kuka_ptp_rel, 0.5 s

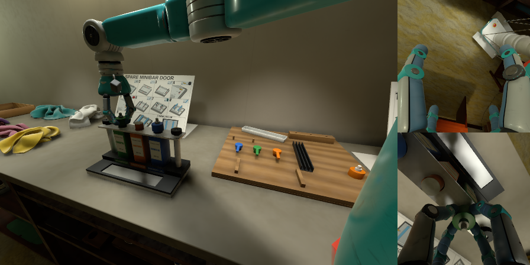R joints 84 30 -77 39 93 -85 -3, 626 -226 958, 0 0 -100, 88 48 0, 25, tips 0 -19 123, 20 0 123, 0 19 122, -19 0 123. L joints 88 78 -44 115 -61 114 -25, 347 300 1220, 0 0 -100, 0 -100 0, 126, tips 0 73 123, 73 0 123, 0 -73 123, -73 0 123. Torso joints 480. Base. Head -46 23. Camera 142 -66 1109, 64 -66 -39, -72 -70 0

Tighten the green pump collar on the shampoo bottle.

R: PTP_REL {A1 -0.08, A2 -0.10, A3 -0.22, A4 -0.26, A5 0.28, A6 0.13, A7 62.24}
R: GRIP(10.6)
L: PTP_REL {A1 -0.14, A2 0.00, A3 -0.03, A4 0.12, A5 -0.09, A6 -0.12, A7 0.01}
SET_torso({t1 1.0})
